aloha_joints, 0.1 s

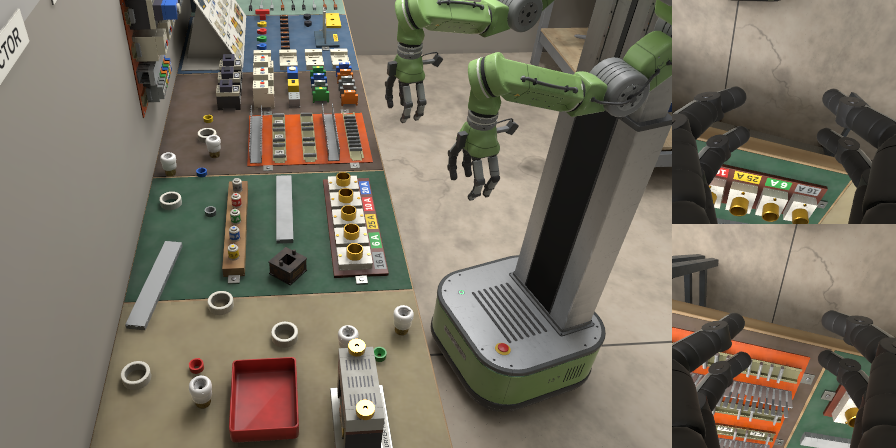R joints -5 -44 87 60 47 -130 -38, 410 -167 115, 0 0 -100, 0 100 0, 60, tips 18 -38 147, 18 38 147, -18 38 147, -18 -38 147. L joints -5 -37 77 69 127 138 42, 411 167 115, -1 0 -100, 0 100 0, 59, tips 18 38 147, 18 -38 146, -18 -38 146, -18 38 146. Torso joints 822. Base. Camera 1097 1095 927, -29 -71 -64, -93 36 2
[-0.092, -0.654, 1.339, 1.197, 2.219, 2.417, 0.736, 0.47, 0.018, 0.038, 0.147, 0.018, -0.038, 0.146, -0.018, -0.038, 0.146, -0.018, 0.038, 0.146, -0.093, -0.764, 1.525, 1.048, 0.820, -2.270, -0.657, 0.47, 0.018, -0.038, 0.147, 0.018, 0.038, 0.147, -0.018, 0.038, 0.147, -0.018, -0.038, 0.147, 0.822, 0.000, 0.000, 0.000]

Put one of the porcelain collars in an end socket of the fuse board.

[-0.089, -0.651, 1.338, 1.194, 2.220, 2.417, 0.735, 0.47, 0.018, 0.038, 0.147, 0.018, -0.038, 0.147, -0.018, -0.038, 0.147, -0.018, 0.038, 0.147, -0.095, -0.761, 1.524, 1.044, 0.820, -2.271, -0.655, 0.48, 0.018, -0.038, 0.147, 0.018, 0.038, 0.147, -0.018, 0.038, 0.147, -0.018, -0.038, 0.147, 0.822, 0.049, 0.034, -0.036]
